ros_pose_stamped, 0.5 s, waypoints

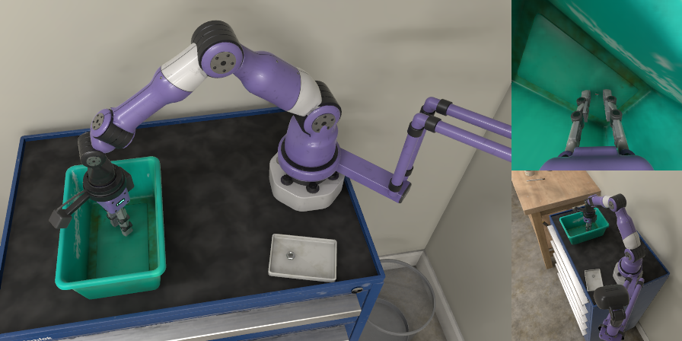R 301 -221 23, 0 0 -100, -9 -100 0, 20. Camera 569 278 801, -52 -37 -77, -58 81 0
pose: {position: {x: 0.3015, y: -0.2207, z: 0.0226}, orientation: {x: -0.999, y: 0.046, z: 0.002, w: 0.001}}
gripper: {position: 0.0200}

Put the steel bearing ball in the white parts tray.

pose: {position: {x: 0.3016, y: -0.2209, z: 0.0185}, orientation: {x: -0.999, y: 0.046, z: 0.001, w: 0.001}}
gripper: {position: 0.0100}
